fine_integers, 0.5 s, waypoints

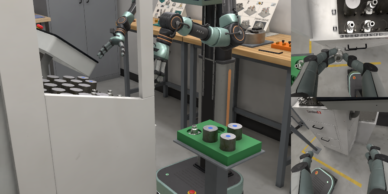R 372 -327 92, 65 50 -57, 53 -84 -12, 126, tips 0 -75 146, 12 74 147, -12 74 147. L 580 382 163, 43 0 -90, -5 -100 -2, 14, tips 0 16 144, 12 -14 146, -12 -16 146. Base. Camera 1349 1575 620, -50 -79 -35, -84 54 -3
37205,-32671,9176,-24272,-6250,-12062,12610,0,-7490,14558,1152,7365,14673,-1151,7365,14673,57988,38225,16324,-30528,789,-6981,1359,0,1568,14358,1152,-1372,14567,-1152,-1631,14579,0,0,0

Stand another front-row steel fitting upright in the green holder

37178,-32649,9204,-24282,-6251,-12068,12610,0,-7487,14559,1151,7360,14675,-1152,7360,14675,48648,55355,12819,-30795,-425,-4816,0,0,-991,12977,1151,644,13671,-1152,653,13573,1,11,5
